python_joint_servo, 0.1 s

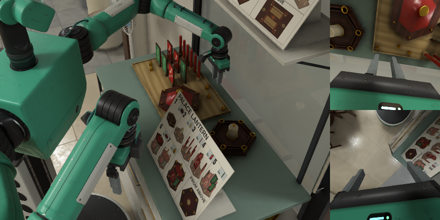R joints 99 46 -64 117 -69 115 -104, 455 -207 1309, 0 0 -100, 0 100 0, 110. L joints 93 77 -104 93 90 -78 56, 541 554 1021, 0 -1 -100, -64 77 -1, 30. Torso joints 743. Base. Camera 733 -708 2064, -23 68 -70, 95 31 -2
right.servo_j([1.720, 0.809, -1.122, 2.036, -1.202, 2.008, -1.809])
right.gripper.move(0.110)
left.servo_j([1.625, 1.336, -1.822, 1.616, 1.578, -1.364, 0.975])
left.gripper.move(0.030)
torso.move(0.743)
base.move(0.000, 0.000, 0.000)

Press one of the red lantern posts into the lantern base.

right.servo_j([1.719, 0.809, -1.122, 2.035, -1.203, 2.009, -1.809])
left.servo_j([1.622, 1.433, -1.803, 1.618, 1.573, -1.387, 0.882])
